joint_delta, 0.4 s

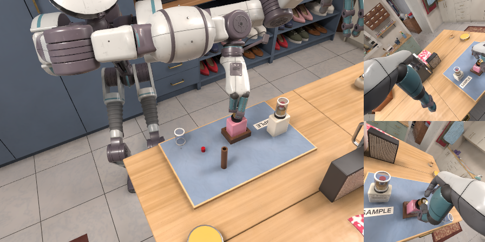R joints 150 -21 -91 87 -100 102 -63, 521 415 1002, 2 -3 -100, 98 -21 3, 15, tips 25 33 133, 26 80 136, 9 56 78. L joints -32 84 121 96 93 -106 1, 456 699 1233, 0 0 -100, -100 0 0, 119, tips 21 14 152, 30 -130 154, 6 -130 154. Torso joints 287. Camera 1145 214 1606, -71 3 -70, 13 99 -8

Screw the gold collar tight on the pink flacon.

R501515517509497479465504t499497500i499507500m500498513 L500499500500500500499500
